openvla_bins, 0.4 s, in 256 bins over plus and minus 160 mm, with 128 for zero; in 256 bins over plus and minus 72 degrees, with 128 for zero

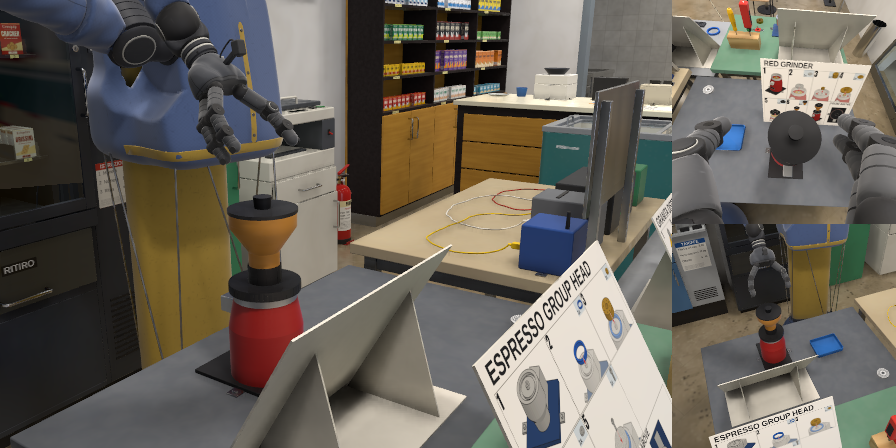R -130 -141 1110, 57 81 -17, -56 23 -79, 140, tips 0 -82 177, 15 81 178, -15 81 178. Base. Camera 588, 0 -96 -28

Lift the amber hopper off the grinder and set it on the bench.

93 162 132 127 119 120 235 128 128 128 128 128 128 128 128 128 128 128 128
